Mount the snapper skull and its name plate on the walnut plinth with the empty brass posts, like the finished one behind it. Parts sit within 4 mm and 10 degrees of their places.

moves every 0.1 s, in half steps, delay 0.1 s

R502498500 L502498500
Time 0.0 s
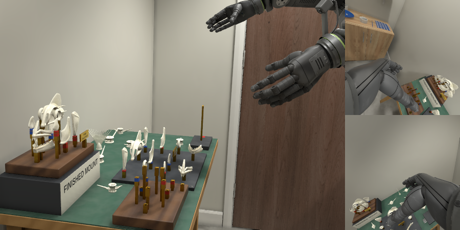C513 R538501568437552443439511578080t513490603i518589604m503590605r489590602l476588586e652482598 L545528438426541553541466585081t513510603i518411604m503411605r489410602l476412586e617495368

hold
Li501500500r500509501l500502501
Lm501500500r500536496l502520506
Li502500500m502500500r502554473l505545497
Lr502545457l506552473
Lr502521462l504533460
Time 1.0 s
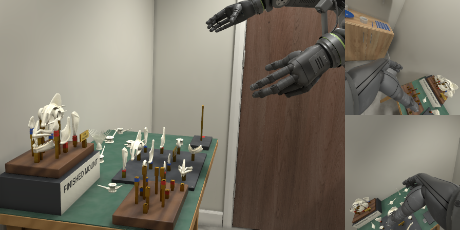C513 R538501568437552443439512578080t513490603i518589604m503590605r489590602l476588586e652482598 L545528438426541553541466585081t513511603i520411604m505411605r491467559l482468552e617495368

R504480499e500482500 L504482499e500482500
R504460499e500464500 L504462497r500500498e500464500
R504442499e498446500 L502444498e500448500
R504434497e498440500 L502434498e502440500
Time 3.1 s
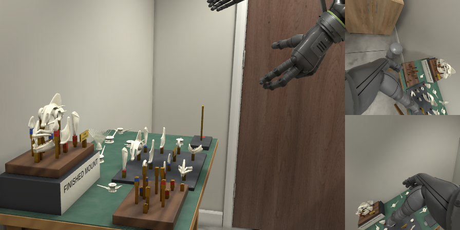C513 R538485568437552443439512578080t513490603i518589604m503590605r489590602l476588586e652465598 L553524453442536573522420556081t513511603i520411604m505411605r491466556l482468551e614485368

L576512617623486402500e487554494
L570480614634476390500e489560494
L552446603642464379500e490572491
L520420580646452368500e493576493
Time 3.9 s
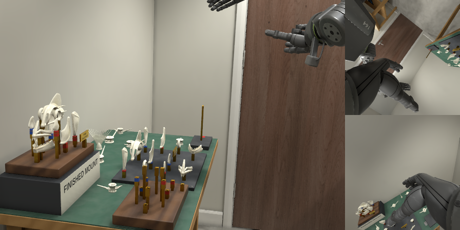C513 R538485568437552443439512578080t513490603i518589604m503590605r489590602l476588586e652466598 L557508477421503561439495421081t513511603i520411604m505411605r491466556l482468551e611506366

L371510408629416340500e518590497
L376560391619414340500e520582499
L395608382606414344500e524578500
L424644385594418348500e527572502
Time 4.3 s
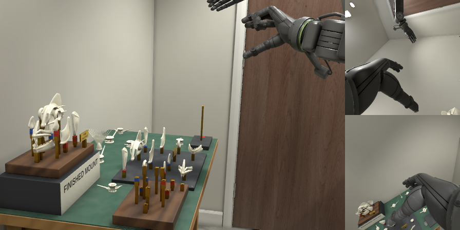C513 R538485568437552443439512578080t513490603i518589604m503590605r489590602l476588586e652465598 L537515461420547538514576436081t513511603i520411604m505411605r491466556l482468551e614519366

L460664395581422357500e529564501
L493668410569428367500e527558504
L522660427555438379500e527548502
L541642444543446393500e523538502
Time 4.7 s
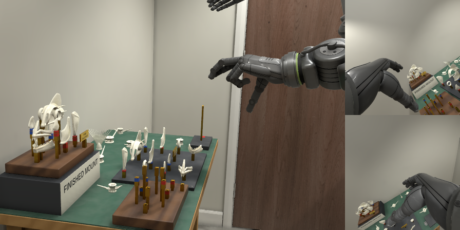C513 R538485568437552443439512578080t513490603i518589604m503590605r489590602l476588586e652465598 L533543445456581540585552488081t513511603i520411604m505411605r491466556l482468551e619529366

L550618459533456409500e520530501
L550590471524466427500e514522502
L543564481517476444500e511518502
L531540489510486464500
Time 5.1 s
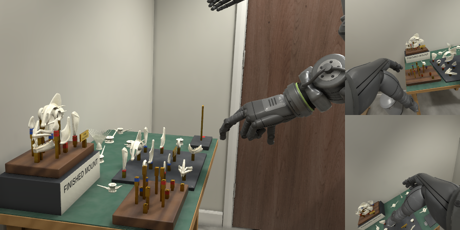C513 R538485568437552443439512578080t513490603i518589604m503590605r489590602l476588586e652465598 L542561440488587548599505515081t513511603i520411604m505411605r491466556l482468551e622533366

hold
hold
hold
hold
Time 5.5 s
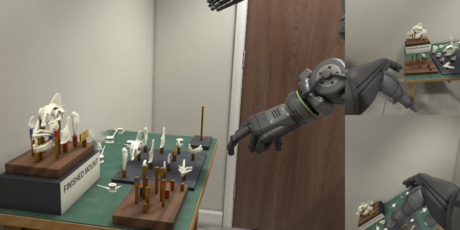C513 R538485568437552443439512578080t513490603i518589604m503590605r489590602l476588586e652465598 L544563439492587549599500517081t513511603i520411604m505411605r491466556l482468551e622534366

hold
hold
L504498499
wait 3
B501499499
B506495491
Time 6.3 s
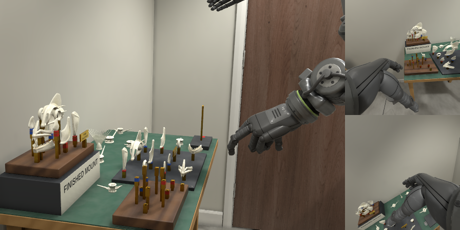C513 R538485568437552443439511578080t513490603i518589604m503590605r489590602l476588586e652465598 L544563439492587549599500517081t513511603i520411604m505411605r491466556l482468551e622534366

B515488476
L498500502 B525479458
B534470443
B539464434
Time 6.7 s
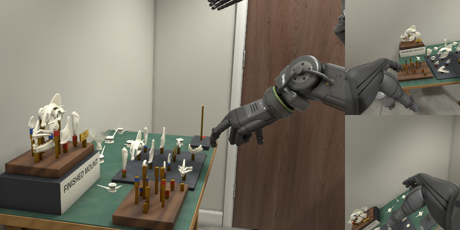C513 R538484590430552452450511586080t513490603i518589604m503590605r489590602l476588586e654465605 L527562462498586550600500504081t513511603i520411604m505411605r491466556l482468551e599534377

B542462430
B540463432
B536468439
B529474451
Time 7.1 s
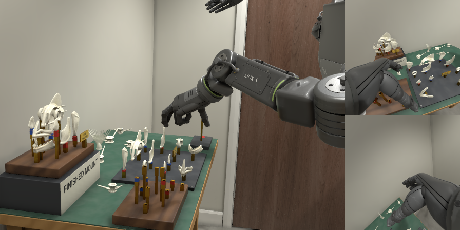C513 R540485622423552464465512593080t513490603i518589604m503590605r489590602l476588586e659465616 L508563497507587549599500487081t513511603i520411604m505411605r491466556l482468551e562533403

B520483466
B509492484
hold
hold
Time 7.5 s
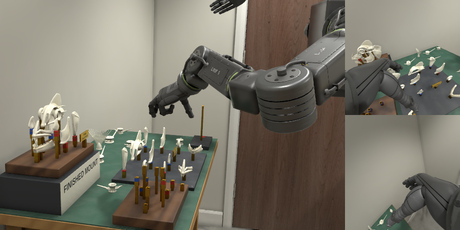C513 R543485631421552469470512595080t513490603i518589604m503590605r489590602l476588586e661465620 L503562509510587549598500481081t513511603i520411604m505411605r491466556l482468551e551533413

hold
hold
hold
hold
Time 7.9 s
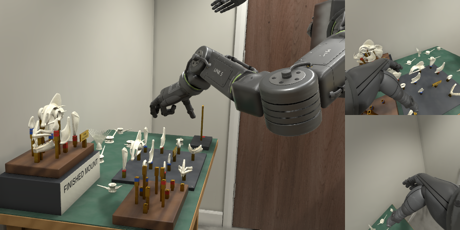C513 R543485631421552469470512595080t513490603i518589604m503590605r489590602l476588586e660465620 L503563509510587549598500481081t513511603i520411604m505411605r491466556l482468551e551534413

hold
hold
hold
hold
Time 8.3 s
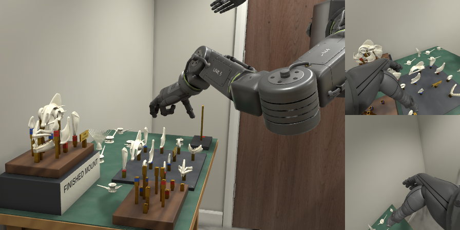C513 R543485631421552469470511595080t513490603i518589604m503590605r489590602l476588586e660465620 L503562509509587549598500481081t513511603i520411604m505411605r491466556l482468551e551533413

hold
hold
E501501
E516509
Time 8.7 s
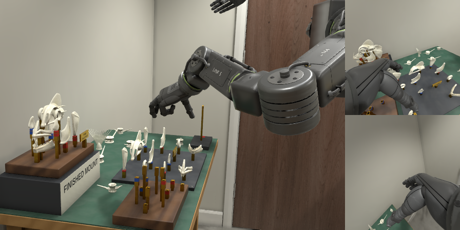C513 R543485631421552469470512595080t513490603i518589604m503590605r489590602l476588586e660465620 L503563509510587549598500481081t513511603i520411604m505411605r491466556l482468551e551533413

E545523
E578541
E603554
E608557
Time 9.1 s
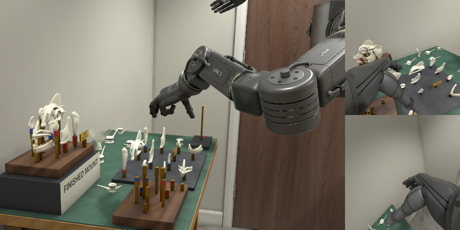C513 R543485631421552469470512595080t513490603i518589604m503590605r489590602l476588586e660465620 L503563509510587549598500481081t513511603i520411604m505411605r491466556l482468551e551533413

E593549
E561532
hold
hold
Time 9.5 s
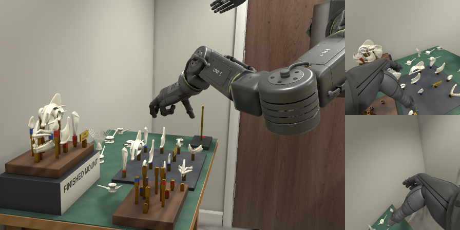C513 R543485631421552469470512595080t513490603i518589604m503590605r489590602l476588586e660465620 L503563509510587549598500481081t513511603i520411604m505411605r491466556l482468551e551533413

hold
hold
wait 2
L507502514t500497501i500505501m500503500
L514508531t500492501i500511501m500508500
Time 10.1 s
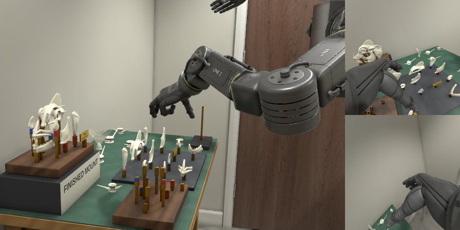C513 R543485631421552469470512595080t513490603i518589604m503590605r489590602l476588586e660465620 L503563509509587549598500481081t513511603i520411604m505411605r491466556l482468551e551534413

L525522551502498500500t500488501i500514501m500512500
L532536568504496500500t500489500i500512500m500512500
L537548584508494498500t500489500i500504500m500512500
L541556596510492499500t500495500i500504500m500505500
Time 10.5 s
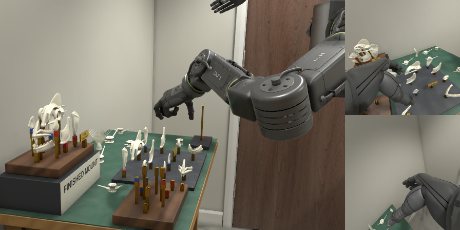C513 R543485631421552469470512595080t513490603i518589604m503590605r489590602l476588586e660465620 L507567518509586550598500482060t513498604i520427606m505424605r491466556l482468551e548541421

L544562605510490499500t500494500i500503500m500505500
L548564607510490499500t500489500i500505500m500504500r500500499l500499499e503576594
L548566607510490501500t500498500i500501500m500502500r500500499e509572595
L547566601510492501500t500490499i500505499m500505499
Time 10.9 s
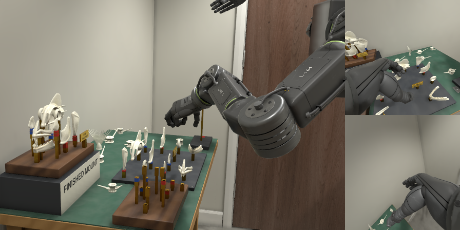C513 R543485632421552469471512595080t513490603i518589604m503590605r489590602l476588586e660465620 L514577535507583555599500487045t513488605i520431606m505430605r491466555l482467550e548553436

L539566586508494500500t500503500i500499500m500499500r500500501
L532562568i500499500m500499500r500500501
L522556545
L513548523
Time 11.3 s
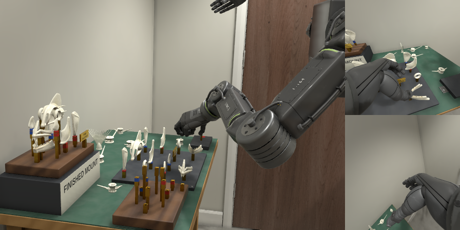C513 R543485632421552469471512595080t513490603i518589604m503590605r489590602l476588586e660465620 L520587549506581558600500490046t513489605i520431605m505431605r492466556l482467550e552562447

L506530508
hold
hold
hold
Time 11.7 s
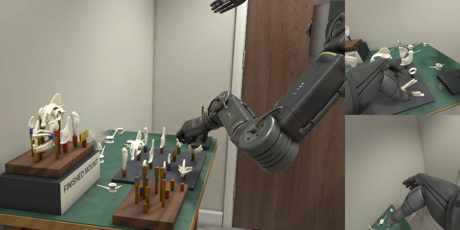C513 R543485632421552469470512595080t513490603i518589604m503590605r489590602l476588586e660465620 L521593552506581559600500490047t513490605i520430605m505430605r492466556l482467550e553564448

hold
L502514506
L503530512500502500500
L505542516e505508518
L507540514
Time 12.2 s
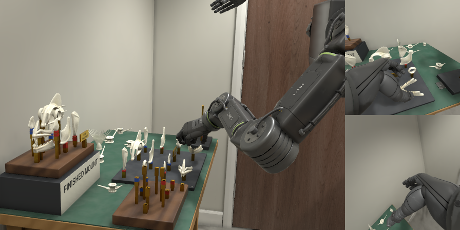C513 R543485632421552469470512595080t513490603i518589604m503590605r489590602l476588586e660465620 L521595553506581559599500490047t513490605i520430605m505430605r492466556l482467550e554565450

L505526510
hold
hold
L502500498
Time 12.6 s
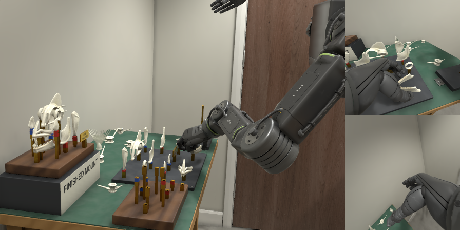C513 R543485632421552469470512595080t513490603i518589604m503590605r489590602l476588586e660465620 L521600555506581558599500490047t513490605i520430605m505430605r492466556l482467550e555565452

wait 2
Lt500495500i500505500m500505500
hold
Lt500495500i500505500m500505500
Lt500496500i500505500m500505500
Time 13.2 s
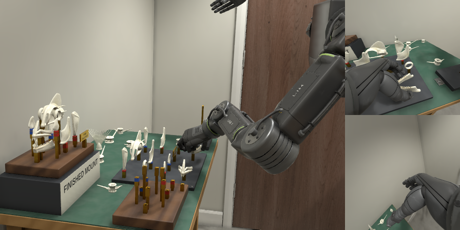C513 R543485632421552469470512595080t513490603i518589604m503590605r489590602l476588586e660465620 L521600555506581558599500490039t513486605i520435605m505435605r492466556l482467550e555565452

Lt500496500i500505500m500505500
Lt500496500i500505500m500505500
Lt500496500i500505500m500505500
Lt500501500i500501500m500505500
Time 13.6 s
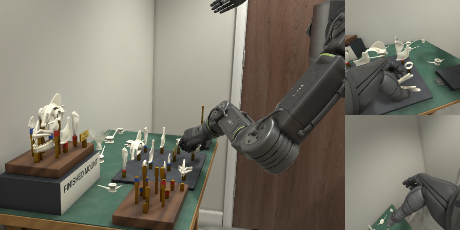C513 R543485632421552469470512595080t513490603i518589604m503590605r489590602l476588586e660465620 L521600555506581558599500490031t513484605i520440606m505441605r492466556l482467550e555565452

Lt500499500i500501500m500501500
Lt500493499i500503499m500501499r500500499
Lt501491498i500504499m500501499r500500497l501500498
Lm500503499
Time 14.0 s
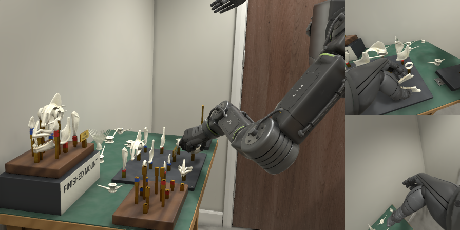C513 R543485632421552469470512595080t513490603i518589604m503590605r489590602l476588586e660465620 L521600555506581558599500490030t513483605i520440605m505441605r492466555l482467549e555565452

L500490498
L500472498i499504499r500500498l500500498
L499450490r500500498
L493436474
